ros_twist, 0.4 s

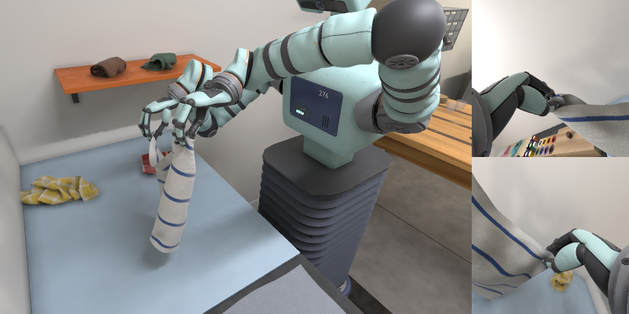R 532 -147 1058, 34 19 -92, 94 -13 32, 0, tips 14 37 102, 19 47 105, 4 45 104. L 548 81 1162, 52 19 -83, -78 -29 -55, 0, tips 13 -35 103, 18 -47 105, 4 -47 104. Base. Camera 731 502 1414, -49 -69 -53, -82 57 3

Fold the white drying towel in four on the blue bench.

right_twist: {linear: {x: -0.010, y: -0.027, z: 0.066}, angular: {x: -0.07, y: -0.16, z: 0.51}}
right_gripper: {position: 0.000}
right_thumb: {thumb_x: 0.000, thumb_y: 0.000, thumb_z: 0.000}
right_index: {index_x: 0.000, index_y: 0.000, index_z: 0.000}
right_middle: {middle_x: 0.000, middle_y: 0.000, middle_z: 0.000}
left_twist: {linear: {x: -0.034, y: 0.039, z: -0.074}, angular: {x: 0.00, y: 0.05, z: -0.04}}
left_gripper: {position: 0.000}
left_thumb: {thumb_x: 0.000, thumb_y: 0.000, thumb_z: 0.000}
left_index: {index_x: 0.000, index_y: 0.000, index_z: 0.000}
left_middle: {middle_x: 0.000, middle_y: 0.000, middle_z: 0.000}
cmd_vel: {linear: {x: 0.000, y: 0.000}, angular: {z: 0.000}}
